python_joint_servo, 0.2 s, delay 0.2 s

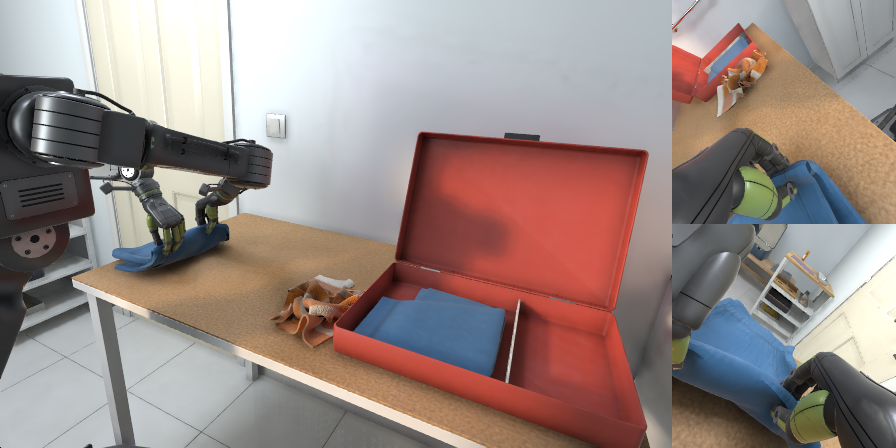R joints 74 18 -96 67 114 -43 -54, 520 36 75, 0 9 -100, 6 99 9, 3, tips 18 42 122, 21 61 126, 4 59 126, -13 54 122, -28 54 109. L joints 54 36 -77 113 70 -62 -18, 351 27 74, 0 8 -100, -1 100 8, 3, tips 17 -42 123, 22 -61 126, 4 -58 125, -13 -54 122, -28 -55 110. Torso joints 469. Base. Camera -293 -843 501, 84 44 -33, 48 -88 4
right.servo_j([1.295, 0.310, -1.669, 1.177, 1.995, -0.759, -0.937])
right.gripper.move(0.003)
right.move_thumb(0.018, 0.042, 0.122)
right.move_index(0.021, 0.061, 0.126)
right.move_middle(0.004, 0.059, 0.126)
right.move_ring(-0.013, 0.054, 0.122)
right.move_little(-0.028, 0.054, 0.109)
left.servo_j([0.943, 0.626, -1.339, 1.975, 1.218, -1.083, -0.320])
left.gripper.move(0.003)
left.move_thumb(0.017, -0.042, 0.123)
left.move_index(0.022, -0.061, 0.126)
left.move_middle(0.004, -0.058, 0.125)
left.move_ring(-0.013, -0.054, 0.122)
left.move_little(-0.028, -0.055, 0.110)
torso.move(0.469)
base.move(0.000, 0.000, 0.000)

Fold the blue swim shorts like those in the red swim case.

right.servo_j([1.194, 0.402, -1.616, 1.148, 2.007, -0.785, -1.096])
right.gripper.move(0.000)
right.move_thumb(0.018, 0.065, 0.111)
right.move_index(0.020, 0.042, 0.119)
right.move_middle(0.005, 0.051, 0.122)
right.move_ring(-0.013, 0.052, 0.121)
left.servo_j([0.891, 0.452, -1.392, 1.826, 1.098, -1.040, -0.284])
left.gripper.move(0.000)
left.move_thumb(0.019, -0.066, 0.112)
left.move_index(0.020, -0.043, 0.119)
left.move_middle(0.004, -0.050, 0.121)
left.move_ring(-0.012, -0.052, 0.122)
left.move_little(-0.028, -0.054, 0.110)
